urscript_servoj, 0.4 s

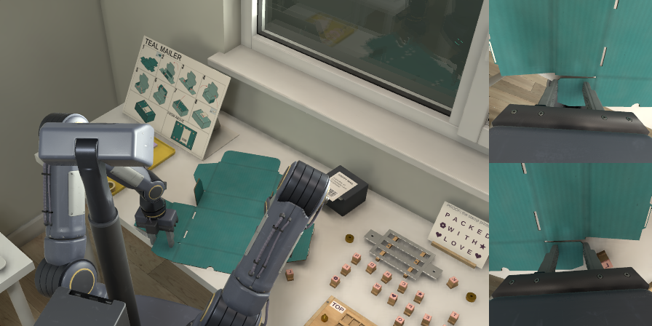R joints 3 30 -1 117 -27 34 18, 398 -212 15, 0 8 -100, 3 -100 -8, 45. L joints -15 36 -3 118 -26 32 37, 388 112 16, 0 -8 -100, 3 -100 8, 45. Torso joints 404. Base. Camera -648 -436 1343, 72 21 -66, 28 -96 0
servoj([0.0478, 0.5300, -0.0176, 2.0488, -0.4695, 0.5973, 0.3066]) # right
rq_move(151) # right
servoj([-0.2612, 0.6238, -0.0467, 2.0628, -0.4522, 0.5624, 0.6448]) # left
rq_move(150) # left
set_torso([0.404])
set_base([0.000, 0.000, 0.0000])

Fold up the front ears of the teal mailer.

servoj([0.1192, 0.4734, 0.0628, 2.0402, -0.3686, 0.6500, 0.2031]) # right
rq_move(154) # right
servoj([-0.2059, 0.5623, 0.0196, 2.0724, -0.3886, 0.5756, 0.5822]) # left
rq_move(153) # left
set_base([0.000, 0.000, 0.0001])
